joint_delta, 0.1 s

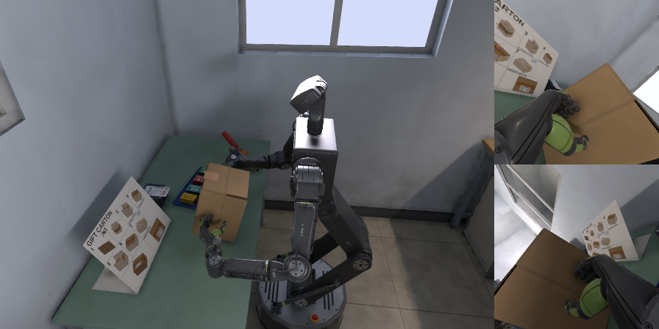R joints 17 20 -23 93 112 -59 3, 415 8 198, -47 88 -5, 87 48 14, 51, tips 15 15 125, 21 80 125, 4 81 125, -12 80 122, -27 81 110. L joints -1 49 -4 89 143 -68 -14, 391 246 195, -29 -96 -6, -95 29 -13, 51, tips 15 -15 124, 21 -80 125, 4 -82 125, -13 -80 122, -28 -82 109. Torso joints 427. Base. Camera 103 1235 1177, 13 -81 -57, -99 -15 -1

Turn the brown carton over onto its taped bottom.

R498521472538474533624506t500500500i501510500m500502501r500500500 L506525473513505513589507t500500500i501489500m500500501r500500500l500500500 B500500500
